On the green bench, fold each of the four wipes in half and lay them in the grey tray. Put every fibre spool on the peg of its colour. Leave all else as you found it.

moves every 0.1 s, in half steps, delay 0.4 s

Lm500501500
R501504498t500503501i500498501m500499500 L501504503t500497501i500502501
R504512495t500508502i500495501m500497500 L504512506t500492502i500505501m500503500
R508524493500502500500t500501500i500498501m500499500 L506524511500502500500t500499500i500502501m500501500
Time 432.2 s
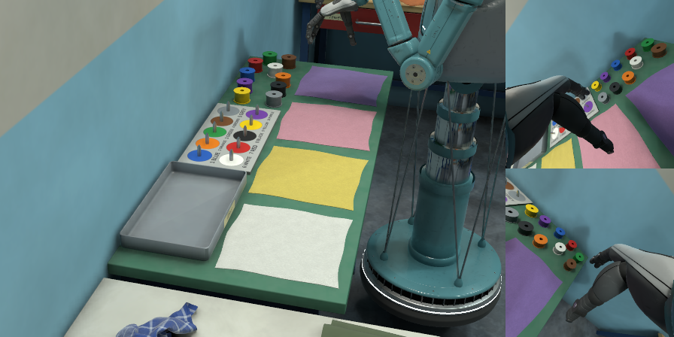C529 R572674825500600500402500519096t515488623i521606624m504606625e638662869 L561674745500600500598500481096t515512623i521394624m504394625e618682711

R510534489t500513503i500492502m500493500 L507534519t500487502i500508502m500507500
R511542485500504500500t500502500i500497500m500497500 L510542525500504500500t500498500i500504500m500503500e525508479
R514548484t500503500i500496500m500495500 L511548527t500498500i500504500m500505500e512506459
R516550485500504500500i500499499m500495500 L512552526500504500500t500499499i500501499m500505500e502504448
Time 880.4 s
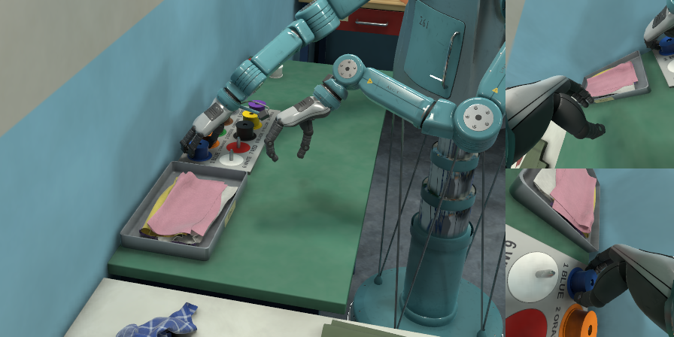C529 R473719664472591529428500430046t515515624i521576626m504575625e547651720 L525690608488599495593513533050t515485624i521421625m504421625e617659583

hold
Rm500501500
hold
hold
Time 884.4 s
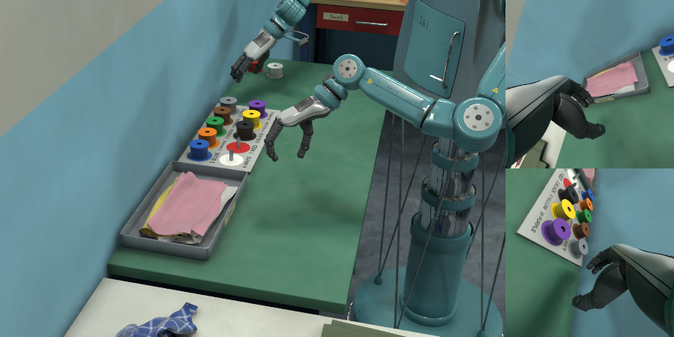C529 R502705759470591528432500426063t515508624i521586626m504586625e574617804 L525690608488599495593513533050t515485624i521421625m504421625e617659583

R508502553500498500500
R506502543
R506500543501498498500m500501500
R506502543
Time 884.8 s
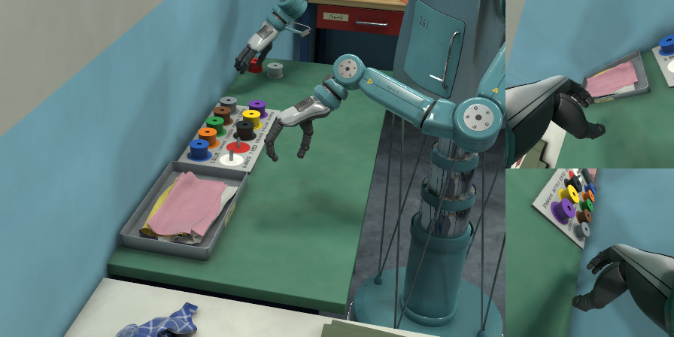C529 R504706776469591527435500424063t515508624i521586626m504586625e577609806 L525690608488599495593513533050t515485624i521421625m504421625e617659583

R507502541500498500500
R506502538
R507504541500498500500
R508504554
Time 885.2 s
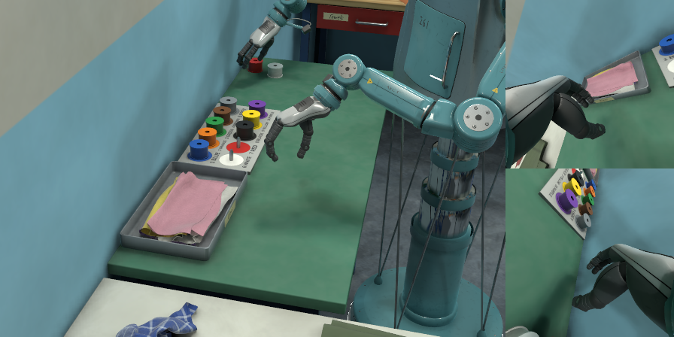C529 R506706786469591526436500423063t515508624i521586626m504586625e581608808 L525690608488599495593513533050t515485624i521421625m504421625e617659583

R508502568500498500500
R510502569500496500500
R510502564500496500500e519522502
R508504554
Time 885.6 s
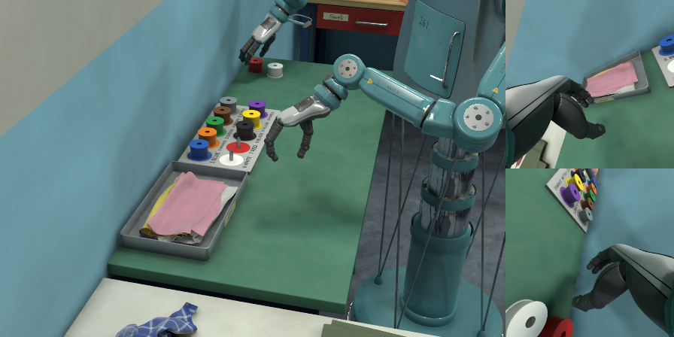C529 R507706795468591526437500422064t515508624i521586626m504586625e587612810 L525690608488599495593513533050t515485624i521421625m504421625e617659583

R506506545500498500500
R504510533
R501514522
R497516512e470492493
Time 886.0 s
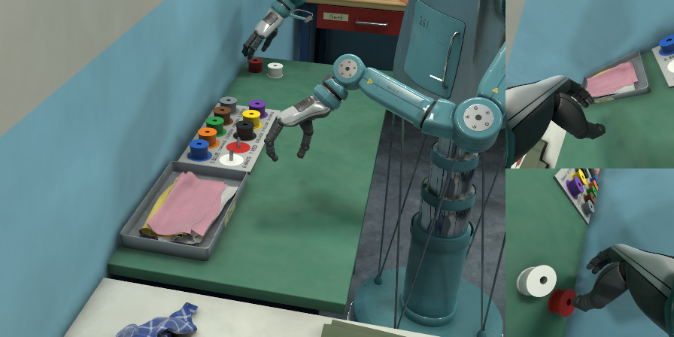C529 R509707808468591525439500421064t515508624i521586626m504586625e591616811 L525690608488599495593513533050t515485624i521421625m504421625e617660583

R496516505e456480490
R499512502e468484492
R500506500
hold
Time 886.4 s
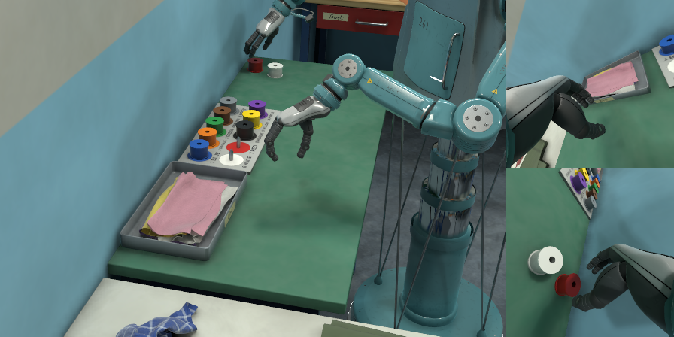C529 R510709816467591524440500420064t515508624i521586626m504586625e591619810 L525690608488599495593513533050t515485624i521421625m504421625e617660583

hold
R496508498
R496516498
R496520500
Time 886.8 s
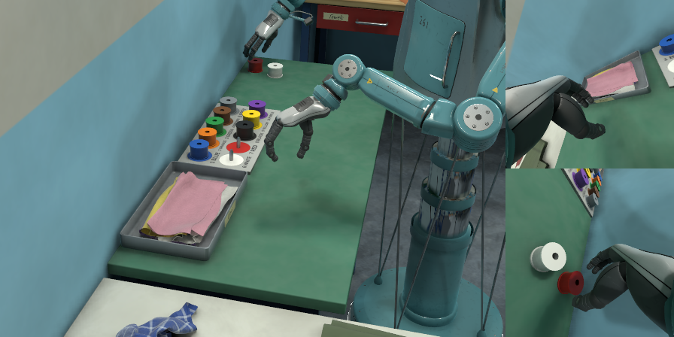C529 R510711817467591524440500420064t515508624i521586626m504586625e585616809 L525690608488599495593513533050t515485624i521421625m504421625e617659583

R496524500
R497528501
R497528501
R498524499
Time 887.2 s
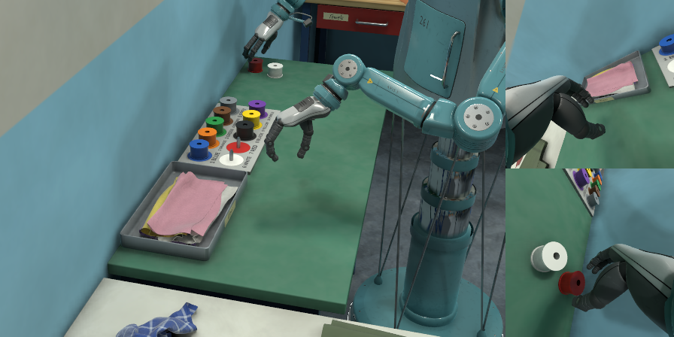C529 R509713816467591524439500420064t515508624i521586626m504586625e582616808 L525690608488599495593513533050t515485624i521421625m504421625e617659583

R500518500502500501500
R500510500
R500504500
hold
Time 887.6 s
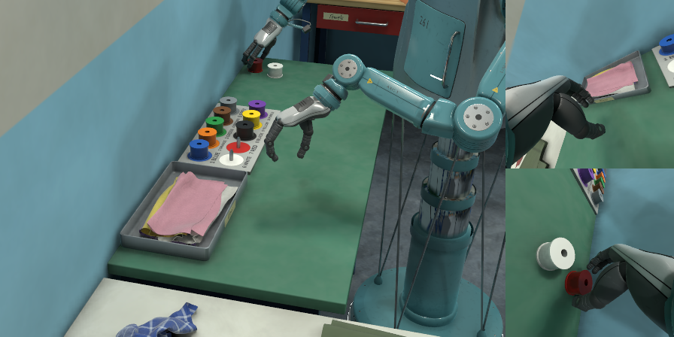C529 R509718817467591524440500420064t515508624i521586626m504586625e573617804 L525690608488599495593513533050t515485624i521421625m504421625e617659583

R500500500
Rt500503500i500498500m500497500
Rt500505500i500496500m500495500
Rt500505500m500495500
